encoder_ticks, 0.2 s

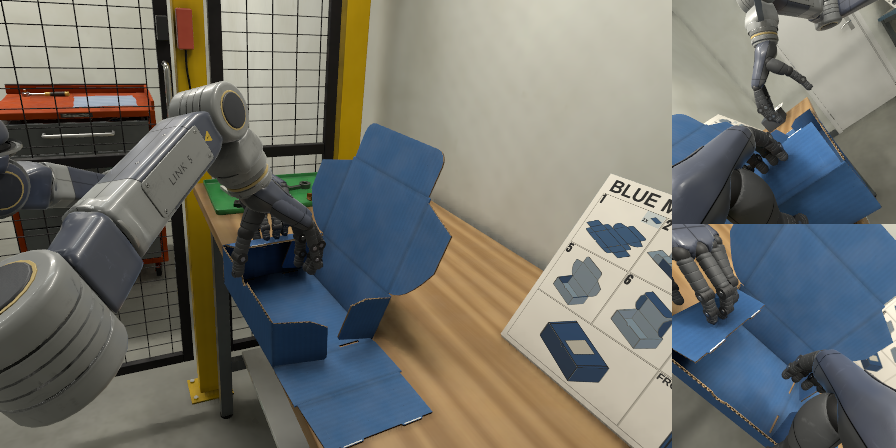R joints 28 107 -71 83 87 -87 38, 527 -58 983, -12 -4 -99, 93 34 -13, 87, tips 15 -3 124, 21 96 125, 4 102 126, -12 97 122, -28 97 106. L joints 48 73 -57 79 117 -75 -51, 533 130 942, 12 -47 -87, -20 85 -49, 65, tips 15 -8 125, 21 -86 125, 4 -90 125, -13 -85 122, -27 -88 110. Torso joints 402. Base. Camera 453 -671 1321, 24 88 -40, 97 -24 6
2361,3270,1238,2988,3038,1060,2483,87,15,-3,124,21,96,125,4,102,126,-12,97,122,-28,97,106,2596,2879,1399,2950,3376,1197,1470,65,15,-8,125,21,-86,125,4,-90,125,-13,-85,122,-27,-88,110,402,0,0,2048

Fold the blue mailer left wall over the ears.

2344,3268,1218,2958,2991,1072,2543,83,15,-1,124,21,95,125,4,98,126,-13,97,122,-28,96,106,2596,2878,1398,2949,3374,1196,1469,61,15,-9,125,21,-85,125,4,-85,125,-13,-86,122,-27,-88,110,402,0,0,2048
